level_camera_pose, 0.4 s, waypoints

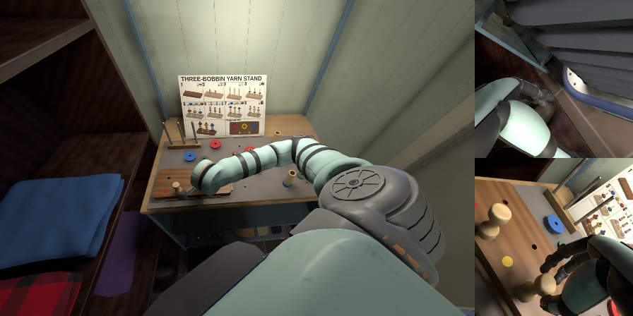R -104 526 308, 0 100 0, -35 0 94, 18, tips 4 24 103, 24 55 105, 3 54 104. L -211 970 -207, 4 96 -28, 13 -28 -95, 81, tips 13 10 103, 18 -89 104, 3 -90 105. Base. Head -36 48. Camera 1436, 3 77 63, 100 -4 0
R474631327500600500465500594018t500500500i500500500m500500500 L447742198504596472513472405081t500500500i500500500m500500500 B500500500 E500500

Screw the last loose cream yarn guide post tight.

R474631327500600500412500547028t508495501i495505500m501505501
